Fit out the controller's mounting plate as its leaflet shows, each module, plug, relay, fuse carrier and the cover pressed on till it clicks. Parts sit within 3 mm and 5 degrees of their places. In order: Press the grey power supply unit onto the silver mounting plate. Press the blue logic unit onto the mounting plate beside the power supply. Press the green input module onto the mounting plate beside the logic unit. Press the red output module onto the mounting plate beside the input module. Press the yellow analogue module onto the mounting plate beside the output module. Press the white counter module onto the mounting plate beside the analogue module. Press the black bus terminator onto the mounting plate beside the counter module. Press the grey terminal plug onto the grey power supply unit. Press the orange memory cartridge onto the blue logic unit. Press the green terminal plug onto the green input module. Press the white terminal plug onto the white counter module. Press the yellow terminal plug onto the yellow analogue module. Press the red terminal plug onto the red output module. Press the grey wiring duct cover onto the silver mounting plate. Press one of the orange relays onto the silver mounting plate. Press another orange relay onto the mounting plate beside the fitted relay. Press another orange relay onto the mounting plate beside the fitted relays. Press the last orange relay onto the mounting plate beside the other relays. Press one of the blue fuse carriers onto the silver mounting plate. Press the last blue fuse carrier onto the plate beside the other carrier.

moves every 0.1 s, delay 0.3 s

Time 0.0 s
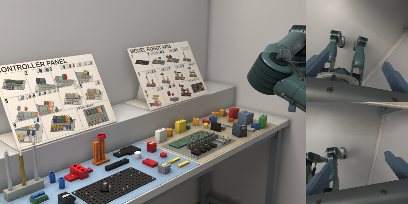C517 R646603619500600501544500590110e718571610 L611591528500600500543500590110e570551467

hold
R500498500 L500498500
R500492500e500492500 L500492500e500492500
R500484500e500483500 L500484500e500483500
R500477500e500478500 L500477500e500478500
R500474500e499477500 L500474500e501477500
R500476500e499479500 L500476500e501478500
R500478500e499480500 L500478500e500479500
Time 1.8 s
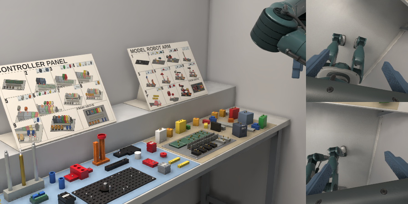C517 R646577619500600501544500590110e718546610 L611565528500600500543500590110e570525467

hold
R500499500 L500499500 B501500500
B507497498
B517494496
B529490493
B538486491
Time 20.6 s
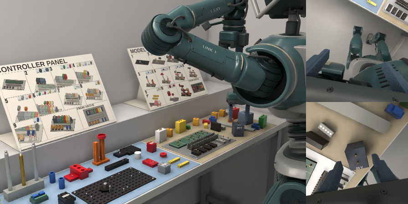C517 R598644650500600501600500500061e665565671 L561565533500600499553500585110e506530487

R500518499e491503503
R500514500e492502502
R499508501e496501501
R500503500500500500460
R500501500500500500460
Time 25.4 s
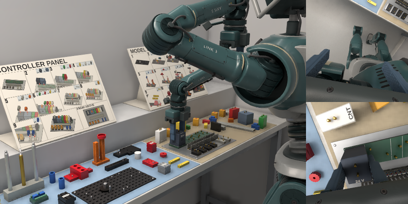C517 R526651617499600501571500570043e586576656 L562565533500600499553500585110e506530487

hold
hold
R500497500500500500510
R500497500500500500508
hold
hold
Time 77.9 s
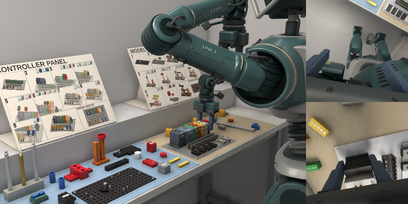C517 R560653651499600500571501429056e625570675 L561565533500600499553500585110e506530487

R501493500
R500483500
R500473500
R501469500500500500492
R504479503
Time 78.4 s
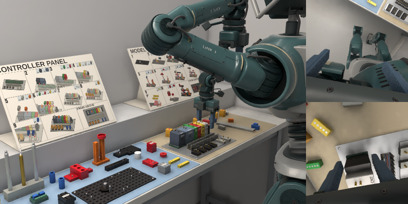C517 R561648651500600500571500429060e626568676 L561565533500600499553500585110e506530487

R510494507500502500500
R523506517500505500500
R536514526499507500500
R542524531499509500500
R540529530500509499500e536503496
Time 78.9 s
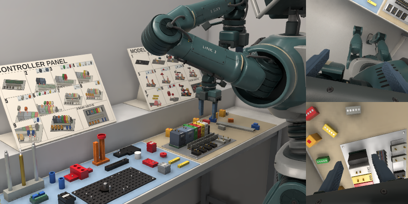C517 R566641655499600501568501427060e634565677 L561565533500600499553500585110e506530487

R527523521500506499500e522501497
R515514512e511501498
R506506504e505502499
Re501499500
hold
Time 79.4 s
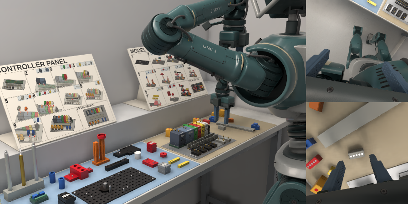C517 R583652668500600500559500419052e651567675 L561565533500600499553500585110e506530487

hold
R500505500
R500511500501500500500
R500515500
R499515500
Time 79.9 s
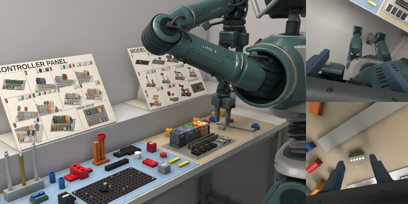C517 R583653668500600500559500419052e651567675 L561565533500600499553500585110e506530487

R499511500
R500505500500500500460
R500501500500500500460
R500500500500500500460
R500500500500500500460
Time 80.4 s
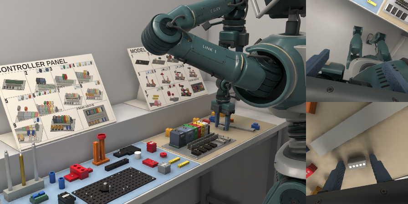C517 R583659668500600501559500419052e648569676 L561565533500600499553500585110e506530487

R500500500500500500490
R500500500500500500490
R500499500500500500490
R500493500
R498484498
R491471492500499500500
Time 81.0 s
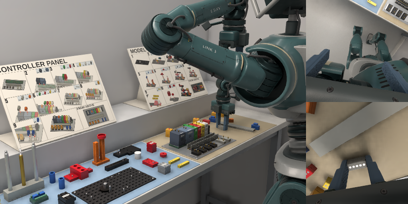C517 R583660668500600501559500419035e648569676 L561565533500600499553500585110e506530487

R483460485500498500500
R471459475500498500500
R462466466500497500500e460490504
R456479462500497499500
R455492461500497499500
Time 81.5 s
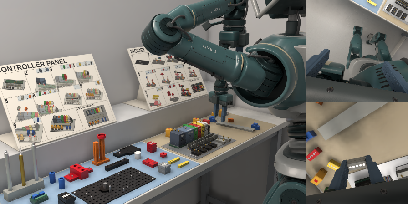C517 R578645663500600501560501420035e648566676 L561565533500600499553500585110e506530487

R455499460499496500500
R455500460499496501500
R455500461500497501500
R455500461500497501500e447503479
R456500461500497501500e449500475
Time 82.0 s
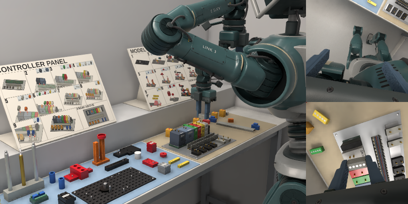C517 R551638640501600500566499425035e615565673 L561565533500600499553501585110e506530487

R459500464500497501500
R467500471500497500500
R477500480
R489503490500499501500
R497506497
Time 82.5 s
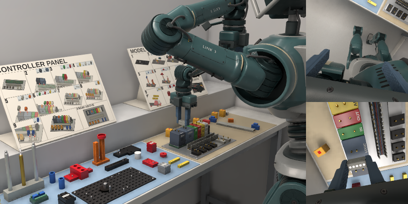C517 R529638620501600500570499428035e589566660 L561565533500600499553501585110e506530487

hold
hold
hold
R499503500499500500500
R499505500
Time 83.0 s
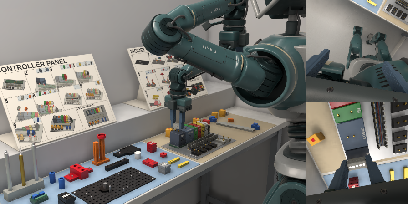C517 R526639617500600500570500429035e586568657 L561565533500600499553500585110e506530487

R499507500
R500507500
R500508500
R500509500
R500509500
R500511500
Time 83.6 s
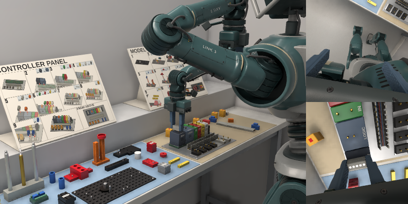C517 R525642617500600499570499429035e586570657 L561565533500600499553500585110e506530487

R500512500
R500510500
R500504500
R500498500
R500497500
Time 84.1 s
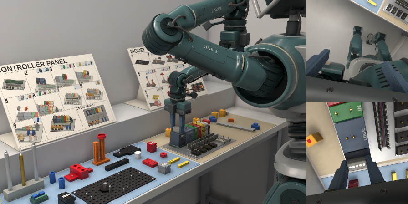C517 R526643617500600499570500429035e586570657 L562565533500600499553500585110e506530487

hold
hold
hold
R499497500500500500510
R499497500500500500509
hold
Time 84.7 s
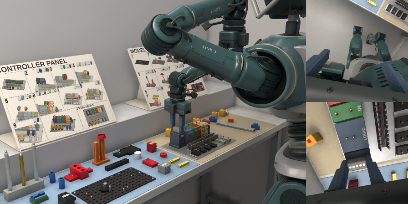C517 R526643617500600499570500429035e586570657 L561565533500600499553500585110e506530487

hold
R501499500
R501492500
R501485500
R501486501
R503490503500502500497
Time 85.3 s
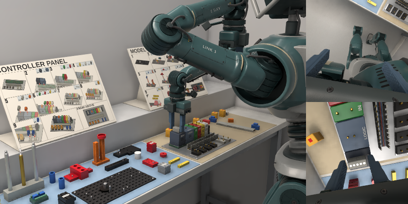C517 R525642617500600499570500429044e586569657 L561565533500600499553500585110e506530487

R510495511500510500500
R520499521500519500500
R532501533500529500500
R540500542500536500500
R544500545499540500500
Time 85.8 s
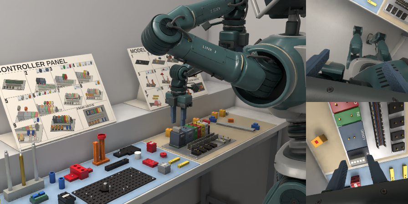C517 R529636620500600499563500422041e592566662 L561565533500600499553500585110e506530487

R545500545499541499500
R545500546500541499500e556496516
R544500546500541499500e556495511
R544500546500541500500e556496506
R544501546500541499500
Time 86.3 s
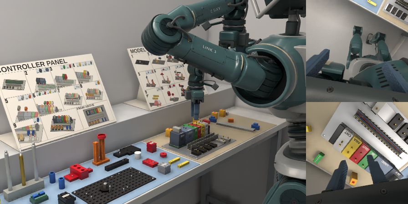C517 R551636644499600499497499400041e621565675 L561565533500600499553500585110e506530487

R544502546500541499500
R544504546500541499500
R544512546500541500500
R544522546500541500500
R541531543500537499500
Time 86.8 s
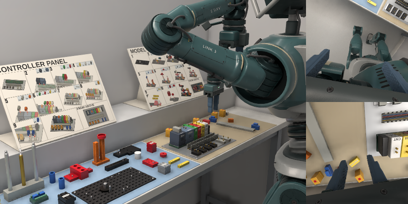C517 R576637669499600499427499432041e651564676 L561565533500600499553500585110e506530487

R536533538501533499500
R524525525501523500500
R513514514500512500500
R505505505500504500500
R500501501
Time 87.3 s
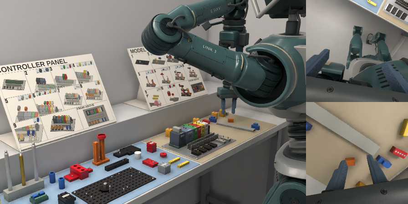C517 R596649691500600500400500490041e663565672 L561565533500600499553500585110e506530487

R499500500
hold
R500501500
R500505499500500499500
R500510499
R499514500
